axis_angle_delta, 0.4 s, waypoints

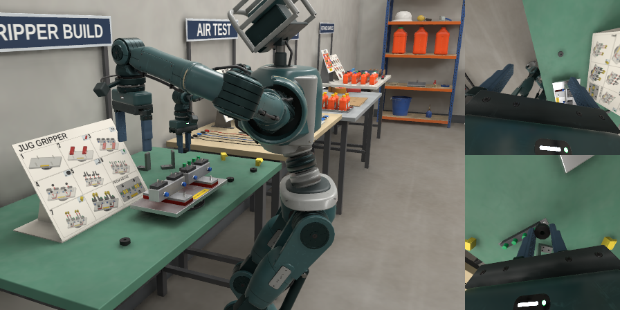R 391 -312 111, -1 1 -100, 60 80 1, 29. L 381 383 315, 0 0 -100, 71 -71 0, 110. Base. Camera 65 1425 578, 7 -96 -27, -100 -8 0

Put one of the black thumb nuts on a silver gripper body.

right position: -0.8 8.4 0.6; rotation: 0.01 0.01 1.00 33.5; gripper: 0.0
left position: 0.0 0.0 0.1
